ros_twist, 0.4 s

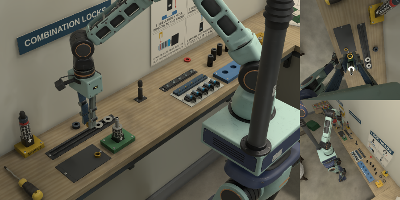R 393 372 149, 1 0 -100, 100 1 1, 20. Base. Camera -614 1102 1154, 56 -57 -60, -71 -71 0

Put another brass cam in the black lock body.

twist: {linear: {x: -0.035, y: -0.181, z: 0.001}, angular: {x: 0.00, y: 0.00, z: 0.00}}
gripper: {position: 0.017}
cmd_vel: {linear: {x: 0.000, y: 0.000}, angular: {z: 0.000}}
